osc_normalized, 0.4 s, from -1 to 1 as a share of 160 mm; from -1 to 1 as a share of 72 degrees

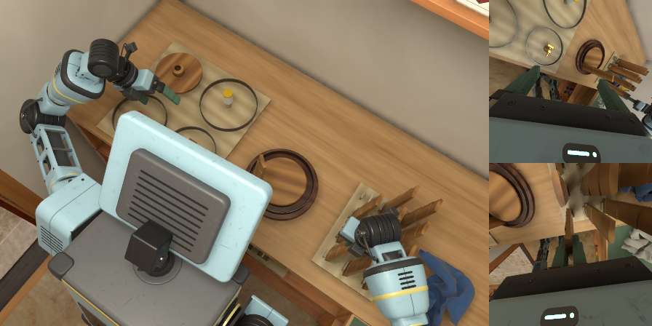R 378 -334 1122, 0 8 -100, 0 -100 -8, 10. L 392 309 1217, 25 -42 -87, 26 -84 48, 110. Base. Camera 22 -234 2292, 30 21 -93, 57 -82 0

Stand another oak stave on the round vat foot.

[0.045, 0.340, 0.076, -0.008, 0.003, 0.122, 1.00, 0.000, 0.000, 0.000, 0.000, 0.000, 0.000, -1.00, 0.000, 0.000, 0.000]
